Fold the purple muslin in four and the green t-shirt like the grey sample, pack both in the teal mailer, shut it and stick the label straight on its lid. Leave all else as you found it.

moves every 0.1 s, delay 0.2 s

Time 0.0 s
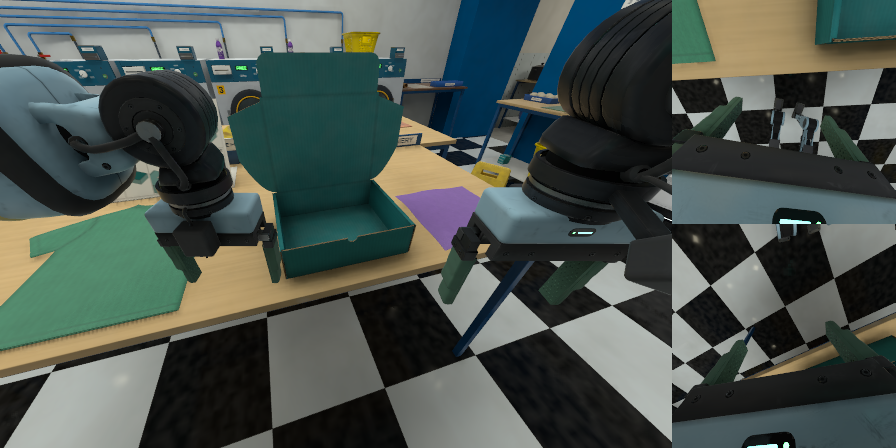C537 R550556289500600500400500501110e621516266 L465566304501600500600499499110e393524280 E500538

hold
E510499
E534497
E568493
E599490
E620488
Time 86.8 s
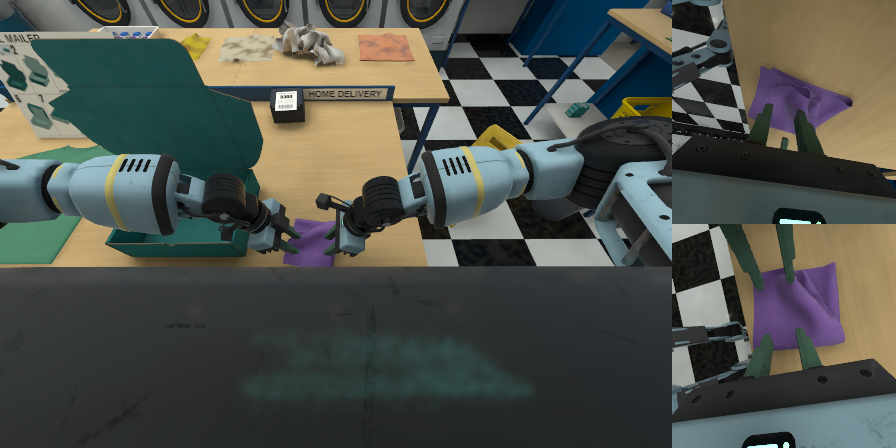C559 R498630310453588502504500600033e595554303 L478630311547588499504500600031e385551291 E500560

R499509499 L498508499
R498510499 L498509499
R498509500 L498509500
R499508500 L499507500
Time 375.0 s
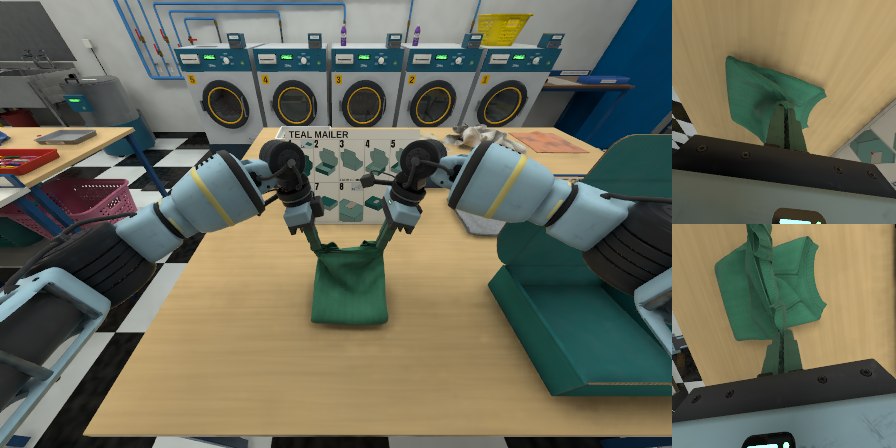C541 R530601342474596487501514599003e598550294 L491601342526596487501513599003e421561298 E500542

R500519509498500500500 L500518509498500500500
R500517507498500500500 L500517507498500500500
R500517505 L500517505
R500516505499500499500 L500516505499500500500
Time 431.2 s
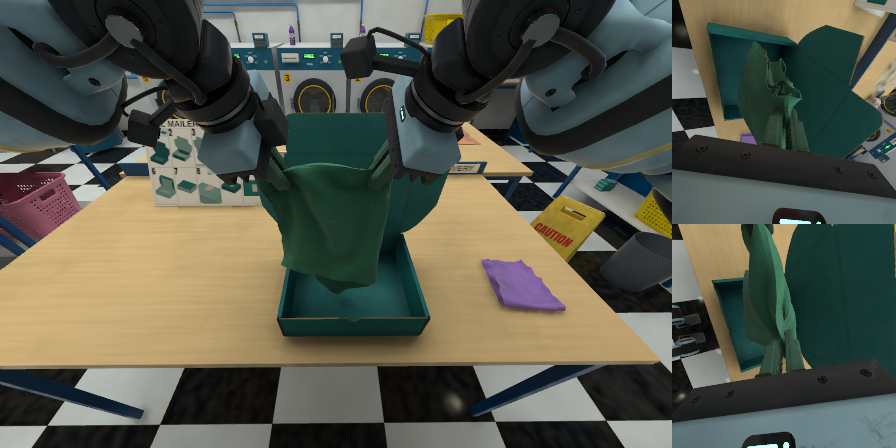C541 R517544324471586541500457590006e602531291 L483544324523588542501457590007e400519287 E500542

B497529500
B497531501
B497532501
B497533500
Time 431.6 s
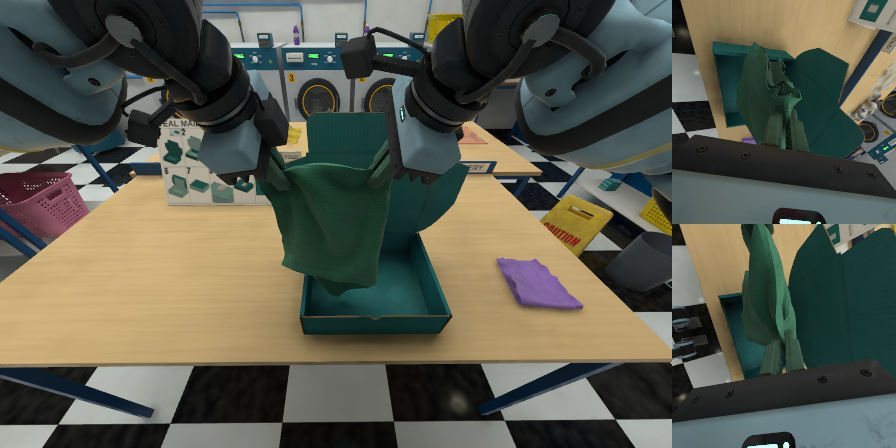C541 R517544324471586541500457590006e601531291 L483544324523588542501457590007e399519287 E500542

B496534500
B496536500
B497538500
R500500500 B497539500
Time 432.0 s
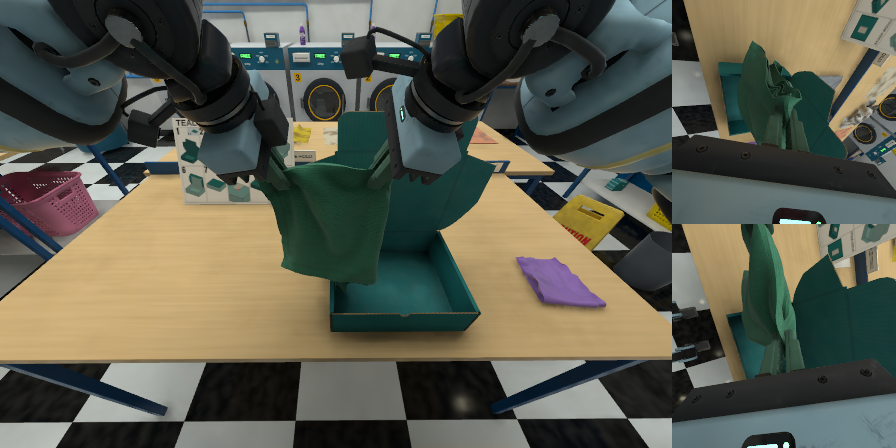C541 R517544324471586541500457590006e602531291 L483544324523588542501457590007e400519287 E500542

B496539500
B496539500
B496540500
B496540501
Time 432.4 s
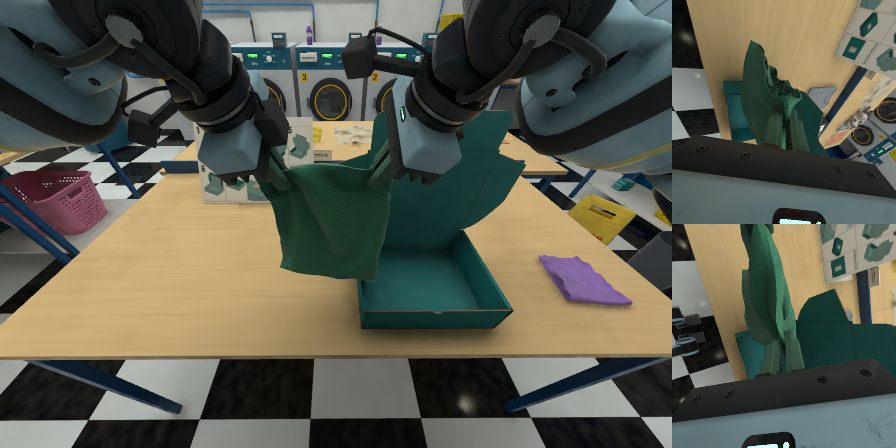C541 R517544324471586541500457590006e603531291 L483544324523588542501457590007e401519287 E500542

B496539501
B496539500
B496538500
B497538500
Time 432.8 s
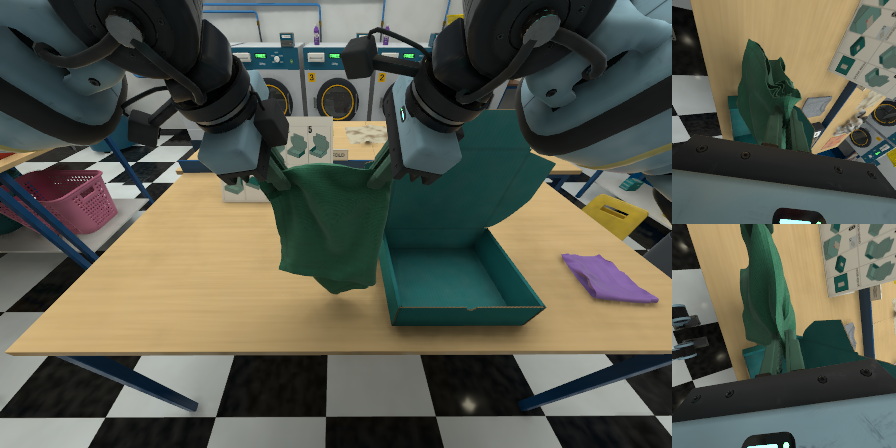C541 R517544324471586541500457590006e601531291 L483544324523588542501457590007e399519287 E500542

B497537500
B497536500
B496534500
B497532500
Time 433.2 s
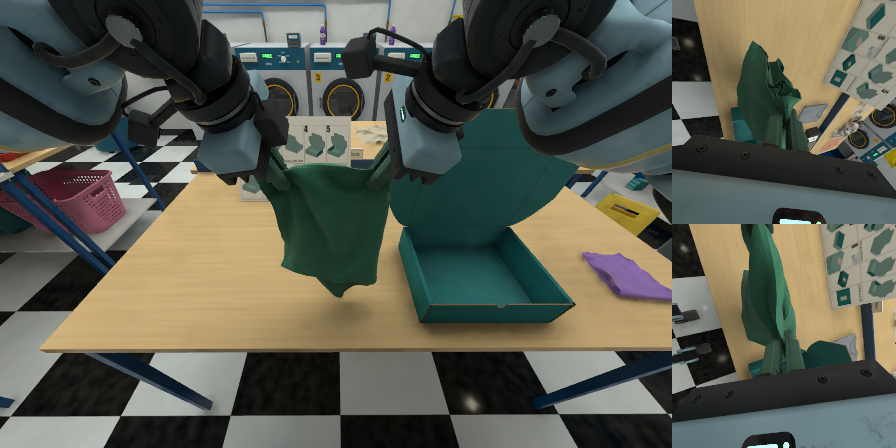C541 R517544324471586541500457590006e603531291 L483544324523588542501457590007e401519287 E500542

B497530501
B497528501
B497526500
B498523500
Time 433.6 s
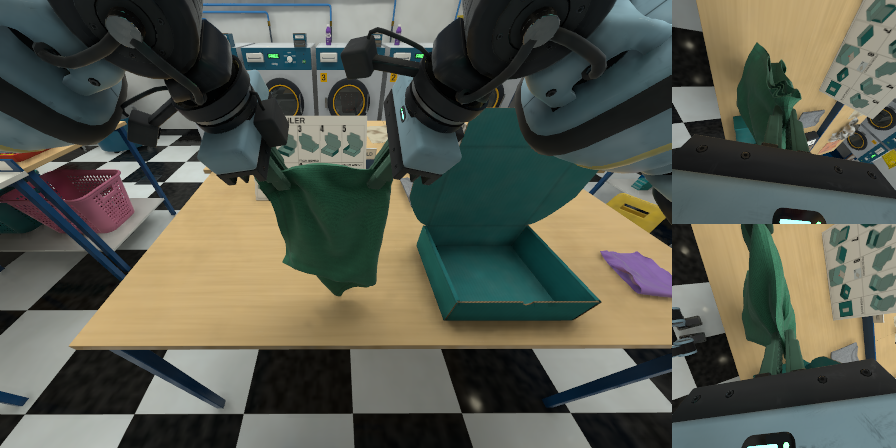C541 R517544324471586541500457590006e601531291 L483544324523588542501457590007e399519287 E500542

B498521500
B498519500
B499516500
B499513500
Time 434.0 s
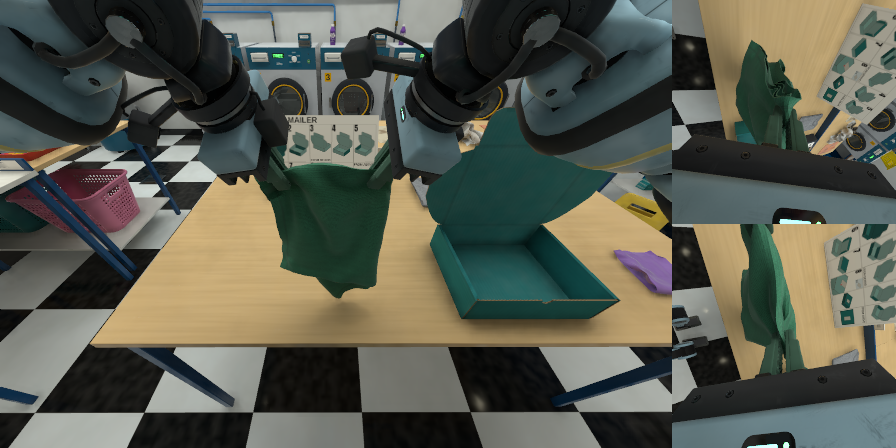C541 R517544324471586541500457590006e602531291 L483544324523588542501457590007e400519287 E500542

B499510500
B499507500
B500505500
hold
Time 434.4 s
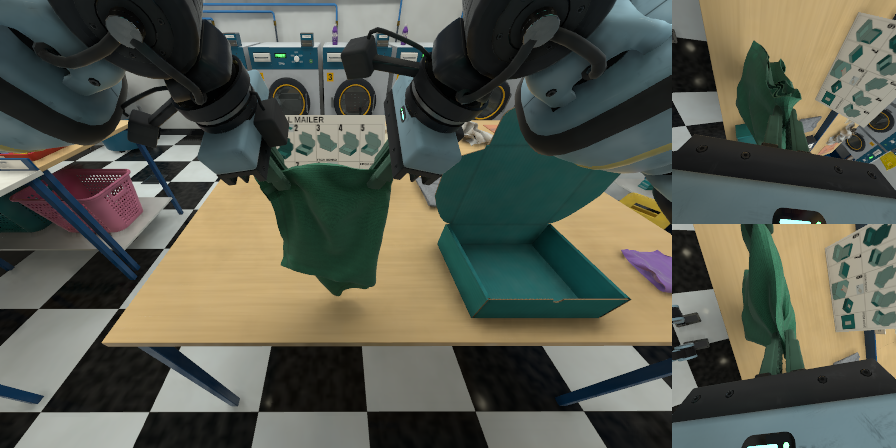C541 R517544324471586541500457590006e601531291 L483544324523588542501457590007e399519287 E500542

hold
hold
hold
hold
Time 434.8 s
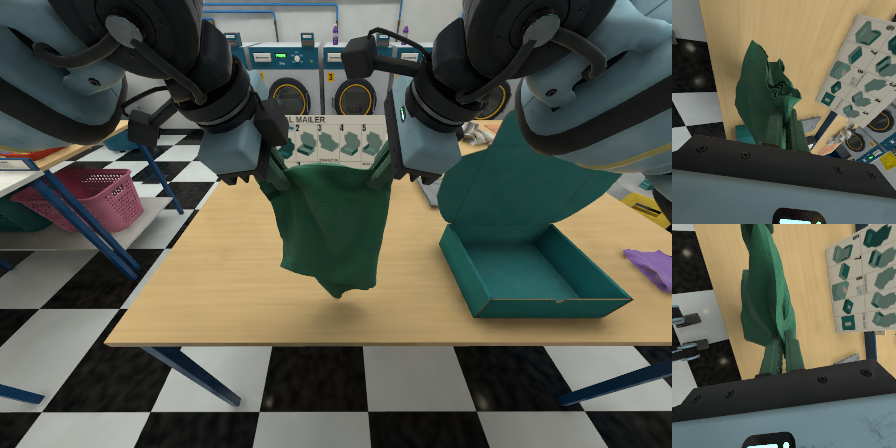C541 R517544324471586541500457590006e601531291 L483544324523588542501457590007e399519287 E500542

hold
hold
hold
hold
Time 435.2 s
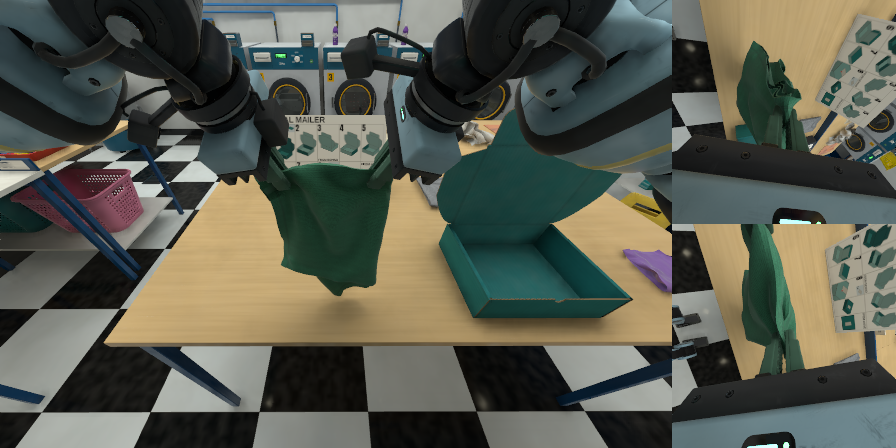C541 R517544324471586541500457590006e601531291 L483544324523588542501457590007e399519287 E500542

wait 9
B500502500
B499506500
B499511500
B499516500
